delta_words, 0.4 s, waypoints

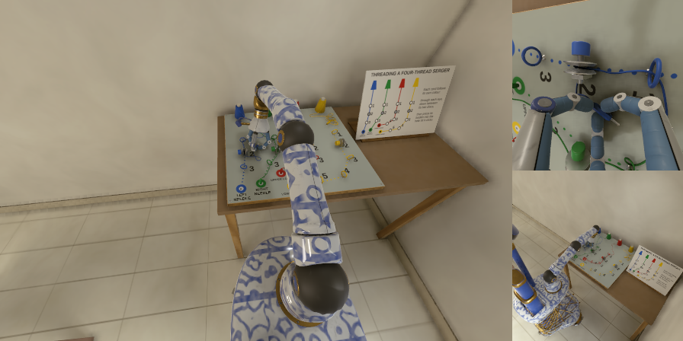R -1 599 601, -13 93 -35, 32 38 87, 12, tips 0 -15 132, 12 6 132, -12 7 132. Base. Head -6 51. Camera 1386, 0 78 62, 100 0 0

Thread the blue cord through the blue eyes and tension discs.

R down 3 close 2t500500500i498500500m502499499 B500500500 E501500
